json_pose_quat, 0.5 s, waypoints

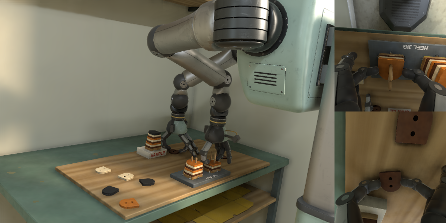R 592 -172 17, 0 0 -100, -93 -36 0, 38, tips 0 -28 129, 23 102 129, 0 28 130, -23 103 129. L 344 -118 57, 1 -2 -100, 1 100 -2, 45, tips 0 33 129, 23 -78 145, 0 -30 131, -23 -85 143. Base. Camera -311 822 444, 69 -70 -18, -70 -71 10
{"right": {"position": [0.592, -0.172, 0.017], "rotation": [0.002, 0.824, -0.566, 0.000], "gripper": 0.038, "thumb": [0.000, -0.028, 0.129], "index": [0.023, 0.102, 0.129], "middle": [0.000, 0.028, 0.130], "ring": [-0.023, 0.103, 0.129]}, "left": {"position": [0.344, -0.118, 0.057], "rotation": [0.007, 0.005, 1.000, -0.008], "gripper": 0.045, "thumb": [0.000, 0.033, 0.129], "index": [0.023, -0.078, 0.145], "middle": [0.000, -0.030, 0.131], "ring": [-0.023, -0.085, 0.143]}, "base": [0.000, 0.000, 0.000]}

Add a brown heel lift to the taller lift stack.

{"right": {"position": [0.591, -0.172, 0.016], "gripper": 0.022, "thumb": [0.000, -0.025, 0.128], "index": [0.023, 0.098, 0.133], "middle": [0.000, 0.022, 0.129], "ring": [-0.023, 0.097, 0.133]}, "left": {"position": [0.345, -0.116, 0.086], "gripper": 0.052, "thumb": [0.000, 0.035, 0.132], "index": [0.023, -0.095, 0.134], "middle": [0.000, -0.033, 0.132], "ring": [-0.023, -0.100, 0.132]}}
